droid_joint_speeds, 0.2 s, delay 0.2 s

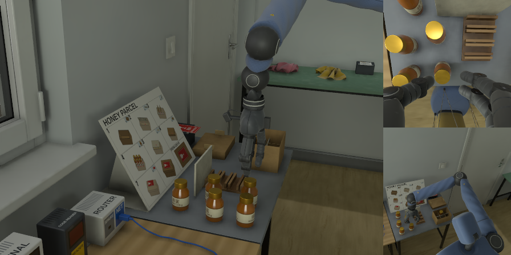R joints 102 3 -113 100 -69 8 -86, 663 148 134, 0 -5 -100, 3 -100 5, 48, tips 0 -36 176, 15 34 178, -15 34 178. Torso joints 726. Base. Camera 349 1289 661, 38 -86 -33, -91 -41 2

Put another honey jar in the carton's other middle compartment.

[0.00, -0.01, 0.00, -0.01, 0.00, 0.00, 0.00, 0.69, 0.000, 0.000, 0.000, 0.000, 0.000, 0.000, 0.000, 0.000, 0.000, 0.000, 0.000, 0.000, 0.00]
